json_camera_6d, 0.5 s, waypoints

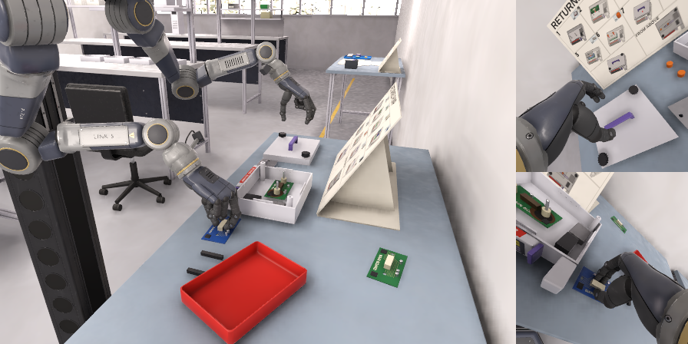R -81 113 784, 5 92 39, 94 9 -33, 15, tips 15 30 124, 24 59 126, 7 61 126, -11 42 56, -22 42 51. L 129 -183 1173, -1 91 42, -95 -14 29, 66, tips 15 -6 124, 24 -88 126, 7 -87 125, -10 -40 66, -21 -39 59. Base. Camera 447, 1 -91 -42
{"right": {"position": [-0.081, 0.113, 0.784], "rotation": [0.335, -0.389, 0.858, 0.941, 0.086, -0.328], "gripper": 0.015, "thumb": [0.015, 0.030, 0.124], "index": [0.024, 0.059, 0.126], "middle": [0.007, 0.061, 0.126], "ring": [-0.011, 0.042, 0.056], "little": [-0.022, 0.042, 0.051]}, "left": {"position": [0.129, -0.183, 1.173], "rotation": [-0.323, 0.392, -0.861, -0.946, -0.142, 0.291], "gripper": 0.066, "thumb": [0.015, -0.006, 0.124], "index": [0.024, -0.088, 0.126], "middle": [0.007, -0.087, 0.125], "ring": [-0.010, -0.040, 0.066], "little": [-0.021, -0.039, 0.059]}, "base": [0.000, 0.000, 0.000]}

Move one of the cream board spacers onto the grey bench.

{"right": {"position": [-0.077, 0.058, 0.762], "rotation": [0.344, -0.386, 0.856, 0.938, 0.090, -0.336], "gripper": 0.025, "thumb": [0.015, 0.027, 0.124], "index": [0.024, 0.067, 0.126], "middle": [0.007, 0.067, 0.126], "ring": [-0.011, 0.040, 0.062], "little": [-0.021, 0.039, 0.056]}, "left": {"position": [0.129, -0.182, 1.173], "rotation": [-0.323, 0.392, -0.861, -0.946, -0.142, 0.290], "gripper": 0.067, "thumb": [0.015, -0.006, 0.124], "index": [0.024, -0.088, 0.126], "middle": [0.007, -0.088, 0.125], "ring": [-0.010, -0.040, 0.066], "little": [-0.021, -0.039, 0.059]}, "base": [0.000, 0.000, 0.000]}
